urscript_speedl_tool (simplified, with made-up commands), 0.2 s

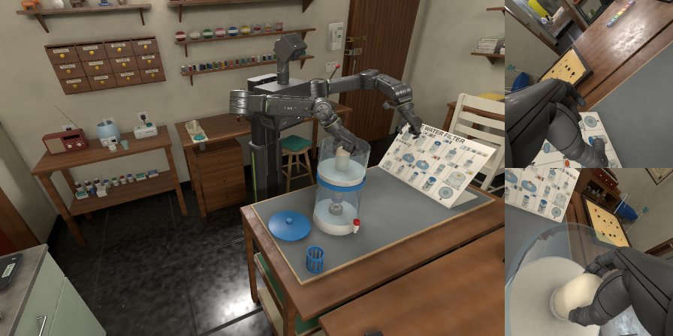R 317 466 839, -1 100 0, 96 1 -29, 43, tips 12 6 104, 20 61 105, 5 62 105, -8 34 49, -18 33 45. L 662 506 1035, 0 100 0, -39 0 92, 34, tips 13 -7 93, 13 -71 93, 5 -37 62, -8 -34 56, -18 -33 50. Base. Camera 1570, -3 52 86, 100 7 0

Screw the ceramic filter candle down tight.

right: speedl(in_tool([-0.001, 0.002, 0.000, -0.02, 0.04, 0.56]), a=5)
right: rq_move(168)
right: set_thumb([0.000, 0.000, 0.000])
right: set_index([0.000, 0.000, 0.000])
right: set_middle([0.000, 0.000, 0.000])
right: set_ring([0.000, 0.000, 0.000])
right: set_little([-0.002, 0.005, -0.003])
left: speedl(in_tool([0.000, 0.000, 0.000, 0.00, 0.00, 0.00]), a=5)
left: rq_move(146)
left: set_thumb([0.000, 0.000, 0.000])
left: set_index([0.000, 0.000, 0.000])
left: set_middle([0.000, 0.000, 0.000])
left: set_ring([0.000, 0.000, 0.000])
left: set_little([0.000, 0.000, 0.000])
set_base([0.000, 0.000, 0.00])
